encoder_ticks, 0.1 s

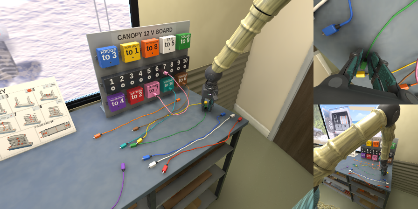R joints 134 37 -10 103 -56 -23 66, 662 -596 874, 10 -12 -99, 77 63 1, 26. Torso joints 706. Camera 230 162 1439, 64 -54 -55, -66 -75 -3
3576,2472,1929,3218,1414,1791,2802,26,706

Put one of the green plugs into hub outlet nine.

3569,2471,1929,3216,1414,1797,2803,26,706
